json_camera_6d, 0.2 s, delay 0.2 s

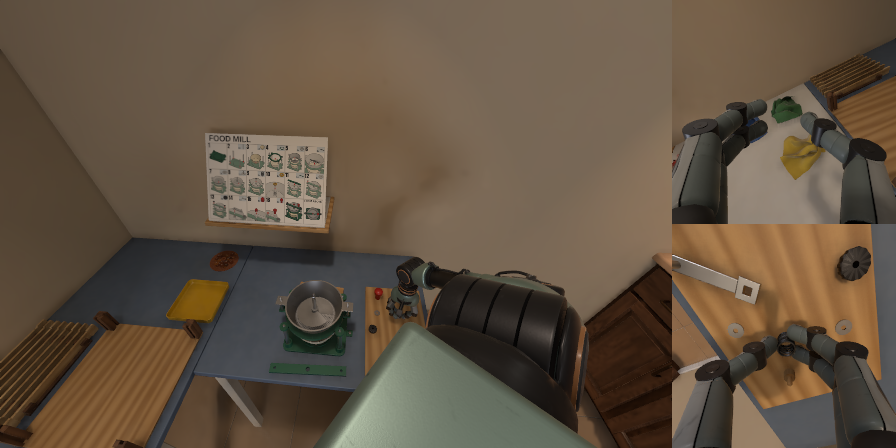R 227 321 908, 0 77 64, -92 -25 31, 10, tips 0 -14 145, 12 11 147, -12 14 146. L -585 443 299, -91 11 40, 36 -25 90, 32, tips 0 25 145, 12 -24 147, -12 -24 147. Base. Head -48 40. Camera 896, 0 -77 -64
{"right": {"position": [0.227, 0.321, 0.908], "rotation": [-0.400, 0.590, -0.702, -0.917, -0.253, 0.309], "gripper": 0.010, "thumb": [0.000, -0.014, 0.145], "index": [0.012, 0.011, 0.147], "middle": [-0.012, 0.014, 0.146]}, "left": {"position": [-0.585, 0.443, 0.299], "rotation": [-0.195, -0.962, -0.190, 0.361, -0.250, 0.898], "gripper": 0.032, "thumb": [0.000, 0.025, 0.145], "index": [0.012, -0.024, 0.147], "middle": [-0.012, -0.024, 0.147]}, "base": [0.000, 0.000, 0.000], "head": [-0.844, 0.698]}

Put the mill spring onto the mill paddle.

{"right": {"position": [0.161, 0.263, 0.872], "rotation": [-0.433, 0.580, -0.690, -0.901, -0.274, 0.335], "gripper": 0.000, "thumb": [0.000, -0.010, 0.143], "index": [0.012, 0.007, 0.145], "middle": [-0.012, 0.011, 0.145]}, "left": {"position": [-0.585, 0.444, 0.299], "rotation": [-0.196, -0.962, -0.190, 0.362, -0.251, 0.898], "gripper": 0.033, "thumb": [0.000, 0.026, 0.145], "index": [0.012, -0.024, 0.147], "middle": [-0.012, -0.025, 0.147]}, "base": [0.000, 0.000, 0.000], "head": [-0.844, 0.698]}
